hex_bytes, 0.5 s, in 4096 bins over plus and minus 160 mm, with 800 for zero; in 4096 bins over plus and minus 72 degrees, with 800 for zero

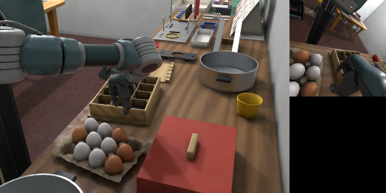R -70 464 738, 1 100 1, -58 0 82, 24, tips 15 20 124, 15 74 125, 7 43 74, -10 40 64, -22 39 59. Base. Camera 566, 0 50 86, 100 0 0

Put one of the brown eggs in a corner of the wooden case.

9B55B08AE7FF8067E0BE280080080080080080080080080080080080F8097FD80C800800800
